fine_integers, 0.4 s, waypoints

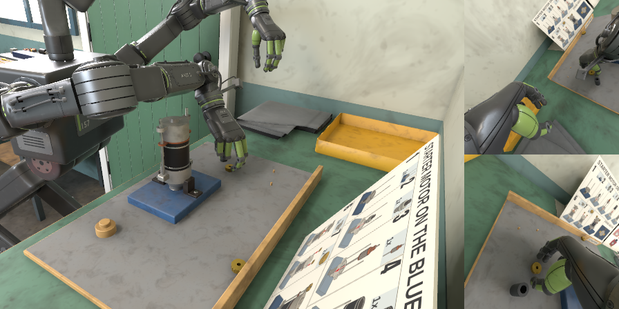R 504 -31 39, 0 -1 -100, 81 -58 0, 38, tips 16 20 125, 24 73 126, 6 73 125, -10 40 66, -21 39 60. L 529 211 239, 0 0 -100, -76 65 0, 33, tips 15 -23 125, 24 -70 125, 6 -71 125, -10 -40 66, -22 -39 59. Base. Camera 678 -728 427, -21 87 -46, 96 26 5
50449,-3078,3947,27919,14317,-71,3800,1551,1998,12470,2380,7291,12567,589,7304,12481,-977,3997,6594,-2149,3872,5994,52902,21126,23912,-13127,28537,55,3251,1512,-2301,12453,2375,-7012,12529,640,-7091,12537,-976,-4017,6580,-2164,-3934,5931,0,0,0

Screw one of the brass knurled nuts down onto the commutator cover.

50455,-3033,2759,27861,14445,-43,3809,1539,2003,12473,2383,7284,12569,591,7312,12477,-985,3993,6559,-2128,3868,6002,52898,21112,23913,-13164,28502,48,3293,1522,-2308,12454,2454,-6950,12495,636,-7138,12536,-984,-4183,6453,-2121,-3939,5851,-1,-1,0
